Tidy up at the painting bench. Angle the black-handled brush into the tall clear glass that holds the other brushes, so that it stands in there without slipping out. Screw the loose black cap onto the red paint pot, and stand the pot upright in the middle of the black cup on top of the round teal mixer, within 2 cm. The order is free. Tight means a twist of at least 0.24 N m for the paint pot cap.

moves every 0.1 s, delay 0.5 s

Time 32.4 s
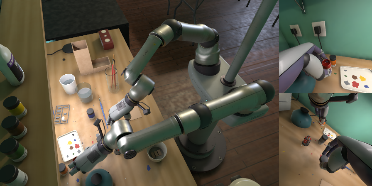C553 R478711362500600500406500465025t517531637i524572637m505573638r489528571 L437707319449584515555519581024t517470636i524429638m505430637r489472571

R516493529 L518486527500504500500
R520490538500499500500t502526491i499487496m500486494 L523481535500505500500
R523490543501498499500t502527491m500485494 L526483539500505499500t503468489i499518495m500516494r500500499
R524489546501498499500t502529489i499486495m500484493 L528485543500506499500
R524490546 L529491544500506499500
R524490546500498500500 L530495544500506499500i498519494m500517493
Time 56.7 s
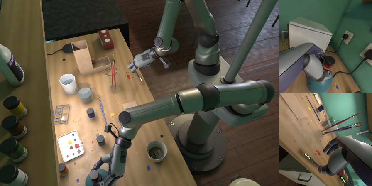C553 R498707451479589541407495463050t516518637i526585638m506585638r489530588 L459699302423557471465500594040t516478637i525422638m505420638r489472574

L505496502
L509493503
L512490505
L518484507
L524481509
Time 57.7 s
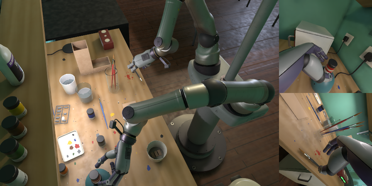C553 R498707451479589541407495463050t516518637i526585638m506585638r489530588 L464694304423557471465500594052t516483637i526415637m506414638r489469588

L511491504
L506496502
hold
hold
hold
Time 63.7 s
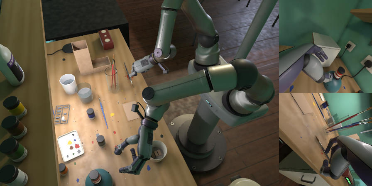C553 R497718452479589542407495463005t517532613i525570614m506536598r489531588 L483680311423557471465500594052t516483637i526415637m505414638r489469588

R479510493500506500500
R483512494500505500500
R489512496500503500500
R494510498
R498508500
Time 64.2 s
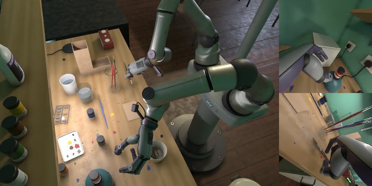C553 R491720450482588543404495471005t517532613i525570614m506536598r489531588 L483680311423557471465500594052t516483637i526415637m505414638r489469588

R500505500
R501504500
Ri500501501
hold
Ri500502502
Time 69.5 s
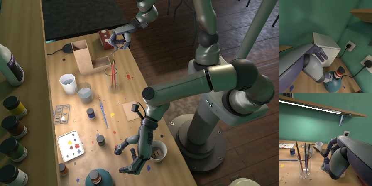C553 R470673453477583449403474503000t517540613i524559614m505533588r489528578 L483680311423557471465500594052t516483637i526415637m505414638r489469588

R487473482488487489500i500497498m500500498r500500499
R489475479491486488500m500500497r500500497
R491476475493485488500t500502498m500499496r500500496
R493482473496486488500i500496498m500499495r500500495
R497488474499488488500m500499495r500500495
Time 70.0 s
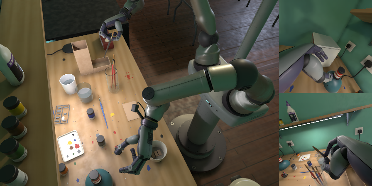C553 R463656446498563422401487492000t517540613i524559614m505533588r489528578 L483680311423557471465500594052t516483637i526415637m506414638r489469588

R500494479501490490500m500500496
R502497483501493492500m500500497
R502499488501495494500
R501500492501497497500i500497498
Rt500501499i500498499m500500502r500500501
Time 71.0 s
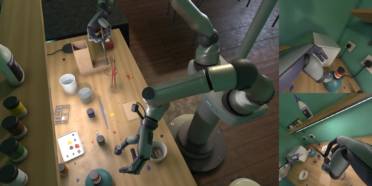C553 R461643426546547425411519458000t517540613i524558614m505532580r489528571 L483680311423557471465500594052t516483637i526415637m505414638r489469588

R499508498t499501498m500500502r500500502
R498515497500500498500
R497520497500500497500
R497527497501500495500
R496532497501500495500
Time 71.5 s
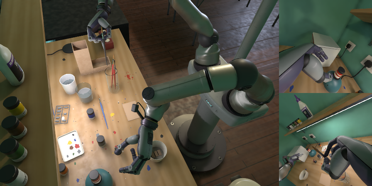C553 R461643426546547425411520458000t517540614i524558614m506533586r489528577 L483680311423557471465500594052t516483637i526415637m506414638r489469588

R495534498501500494500
R495533499501500493500
R495533500500500492500
R496533500500500492500
R496531500501500493500
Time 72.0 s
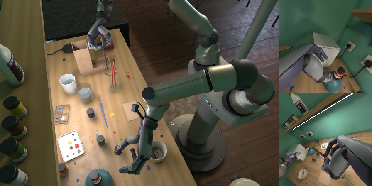C553 R460653425549545425413525458000t517540613i524558614m506533588r489528578 L483680311423557471465500594052t516483637i526415637m506414638r489469588

R497528500501500493500
R498525500500500494500
R500520500500500496500
R501515500500500498500
R501511500500500499500
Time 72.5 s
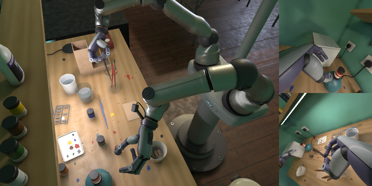C553 R458671424555538426417537458000t517540613i524558614m505533588r489528578 L483680311423557471465500594052t516483637i526415637m505414638r489469588

R501508500
R501505500
hold
hold
hold
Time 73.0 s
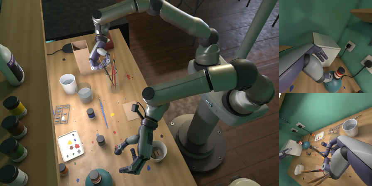C553 R457682424558534426420544458000t517540613i524558614m505533588r489528578 L483680311423557471465500594052t516483637i526415637m506414638r489469588

Rt500500499i500499499
Rt499500500i500501500
Rt500499500
Rt500498500i500502500
Rt500497500i500502500
Rt500497500i500504500
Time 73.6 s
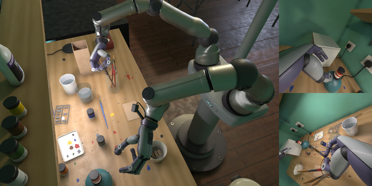C553 R458684424558534426420544458000t517540613i524558614m506533588r489528578 L483680311423557471465500594052t516483637i526415637m506414638r489469588

Rt501494500i501508500m500501505r500501505
Rt501496500m500502508r500502507
Rm500503508r500502508
Rm500502506
R499500501m500502503r500501503
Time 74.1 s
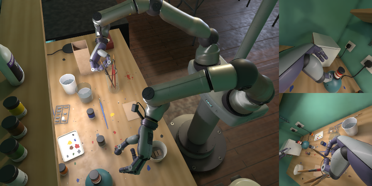C553 R458684424558534426420544458000t516538613i524561614m506533588r489528578 L483680311423557471465500594052t516483637i526415637m506414638r489469588

R498500503t500501500m500501502
R497499508500500499500
R497496514r500500501
R499493521
R504488527
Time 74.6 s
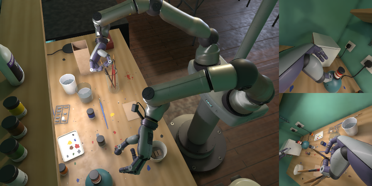C553 R458684424558534426420544458002t518533613i525568614m505536597r489530587 L483680311423557471465500594052t516483637i526415637m506414638r489469588

R511483532
R518479536
R521480535
R520481533
R516485525
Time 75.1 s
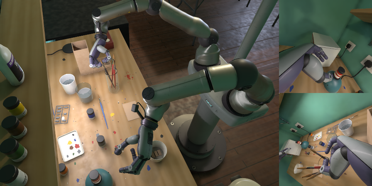C553 R457682432558534426421545458002t518534613i525568614m505536598r489531588 L483680311423557471465500594052t516483637i526415637m505414638r489469588

R510490517
R506494510
hold
hold
hold
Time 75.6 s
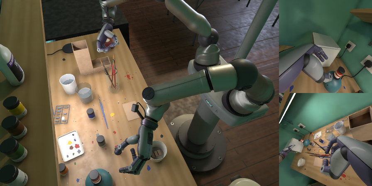C553 R466671450557534425420544459002t518534613i525568614m505536598r489531588 L483680311423557471465500594052t516483637i526415637m506414638r489469588

hold
hold
hold
hold
hold
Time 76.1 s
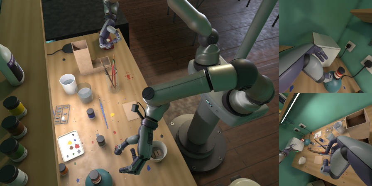C553 R468669454558534426421545458002t518534613i525568614m506536598r489531588 L483680311423557471465500594052t516483637i526415637m506414638r489469588

hold
hold
hold
hold
hold
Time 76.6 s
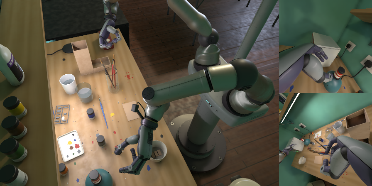C553 R468669454558534426421545458002t518534613i525568614m505536598r489531588 L483680311423557471465500594052t516483637i526415637m505414638r489469588

hold
hold
hold
hold
hold
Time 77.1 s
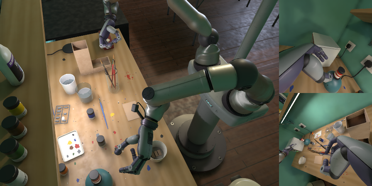C553 R468669454558534426421545458002t518534613i525568614m505536598r489531588 L483680311423557471465500594052t516483637i526415637m506414638r489469588

done
